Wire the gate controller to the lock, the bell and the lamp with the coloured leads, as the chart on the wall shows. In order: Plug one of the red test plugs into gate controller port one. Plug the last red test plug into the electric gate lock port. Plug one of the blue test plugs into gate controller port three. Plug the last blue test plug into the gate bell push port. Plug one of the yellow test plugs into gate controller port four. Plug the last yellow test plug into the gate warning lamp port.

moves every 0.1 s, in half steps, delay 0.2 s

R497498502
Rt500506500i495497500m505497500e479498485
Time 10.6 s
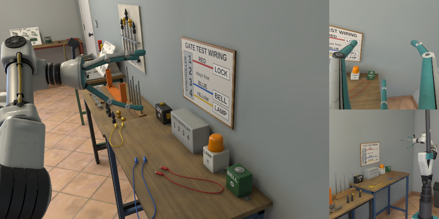C524 R478556440598510517514525404175t500404700i583548700m417548700e429578349

Rt500512500i490494500m510494500e469490477
Rt500512500i490494500m510494500e464486473
Rt500511500i491495500m509495500
Rt500511500i490495500m510495500
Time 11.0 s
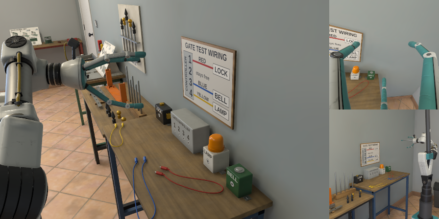C524 R478556440598510517514525404160t500414700i575543700m425543700e428577348

Rt500511500i491495500m509495500
Rt500511500i491495500m509495500
Rt500511500i491494500m509494500
Rt500511500i491494500m509494500
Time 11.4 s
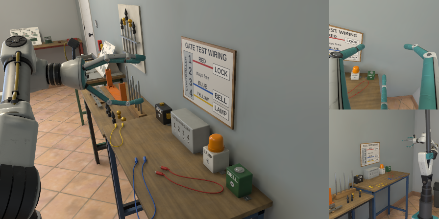C524 R478556440598510517514525404132t500429700i563536700m437536700e426576347

Rt500511500i490494500m510494500
Rt500511500i490495500m510495500
Rt500511500i490495500m510495500
Rt500512500i490494500m510494500
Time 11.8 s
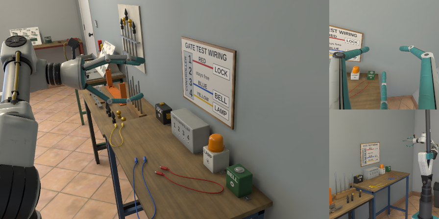C524 R478556440598510517514525404102t500444700i550529700m450529700e426576347

Rt500512500i490494500m510494500
Rt500512500i490494500m510494500
Rt500512500i489494500m511494500
Rt500513500i489494500m511494500
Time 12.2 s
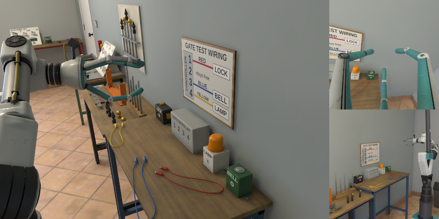C524 R478556440598510517514525404072t500460700i538522700m462522700e426576347

Rt500513500i489494500m511494500
Rt500506500i489494500m511493500
Rt500506500i495497500m505497500
Ri495497500m505497500
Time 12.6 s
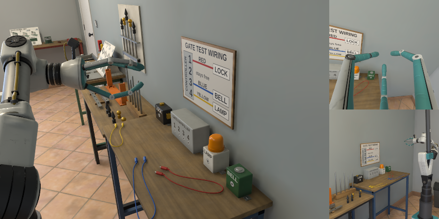C524 R478556440598510517514525404039t500477700i524514700m476514700e426576347

Rt500506498i494496498m506497498
Rt500511496i486492495m514492495
Rt500499500i500499500m500500501
Ri505503502m496502502
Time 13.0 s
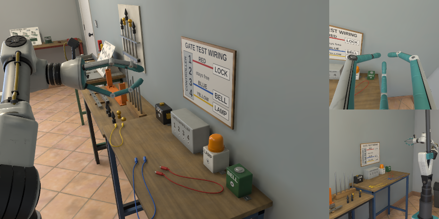C524 R478556440598510517514525404022t500483698i515509699m485509699e426576347

hold
Rm498501500
hold
hold
hold
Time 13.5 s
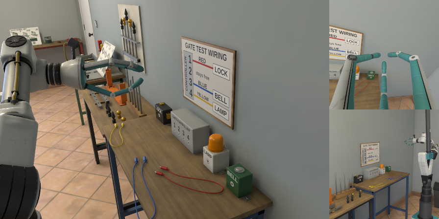C524 R478556440598510517514525404026t500481699i517510699m484509699e426576347

hold
R493498504
R493496507
hold
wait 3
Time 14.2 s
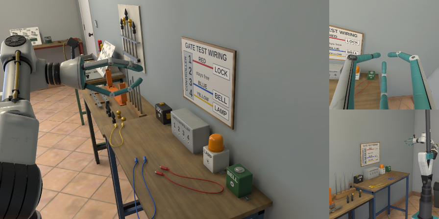C524 R477556441598510517514525404026t500481699i517510699m484509699e426575347

B499505500
B498516500
B496531500
B494545500
B493556500
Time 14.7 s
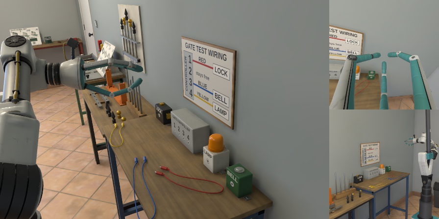C524 R477556441598510517514525404026t500481699i517510699m484509699e426575350

B492560500
B492560500
R498498497 B493555500
B494547500
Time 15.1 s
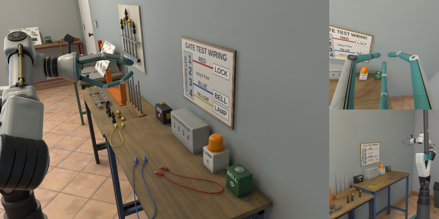C524 R468555464598510517514524404026t500481699i517510699m484509699e420573373

B495536500
B497522500
hold
hold
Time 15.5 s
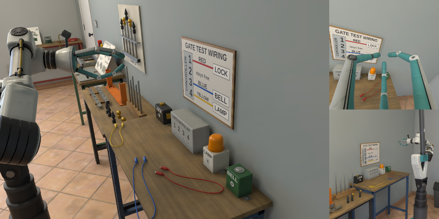C524 R459555484598510517514524404026t500481699i517510699m484509699e408575388

hold
hold
hold
hold
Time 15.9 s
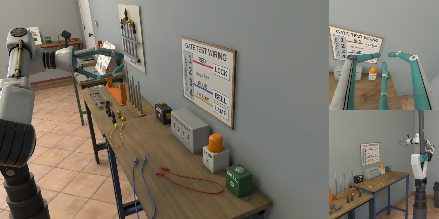C524 R459556483598510517514525404026t500481699i517510699m484509699e406576389

hold
hold
hold
hold
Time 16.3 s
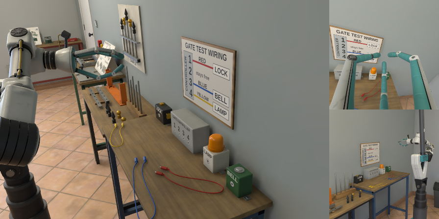C524 R459556484598510517514525404026t500481699i517510699m484509699e408575391

R499500503
R502506503499500503500
R509518506502500506500
R517530508502500511500
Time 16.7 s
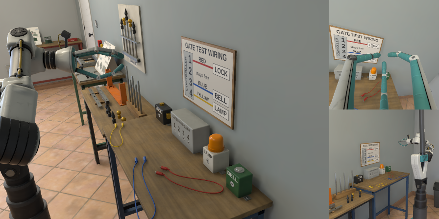C524 R459556484598510517514525404026t500481699i517510699m484509699e408575391

R529550512504500517500
R540568515504500521500
R551588517504500528500
R557602518505500535500
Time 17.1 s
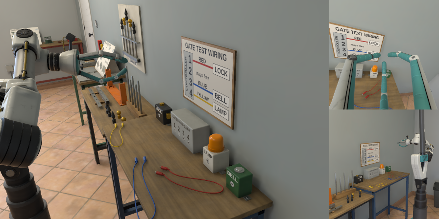C524 R462561485597516517513526404026t500481699i517510699m484509699e409577391

R558610520507500536500
R557614523506500539500
R556616521507500541500e506532506
R555618522506502543500e510528505
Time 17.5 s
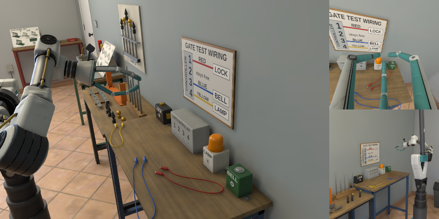C524 R471579488593533518507531405026t500481699i517510699m484509699e411582392

R552620522506504543500e515532509
R547622522507504545500e519536514
R546624523507504548500e523538521
R543624522506504551500e526536526
